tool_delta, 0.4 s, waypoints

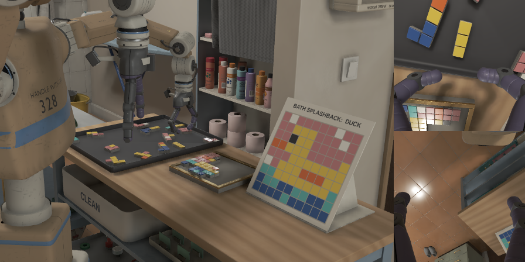R -115 330 1040, 0 100 0, 6 0 100, 126, tips 0 -74 146, 0 74 147. L -37 619 1845, 1 100 -1, 64 0 77, 42, tips 0 30 130, 0 -29 131. Base. Camera 688, 0 32 95, 100 -1 0

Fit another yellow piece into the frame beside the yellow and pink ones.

R500499500500500500500i500500500 L518505545500501533500t500501500i500500500 B500500500
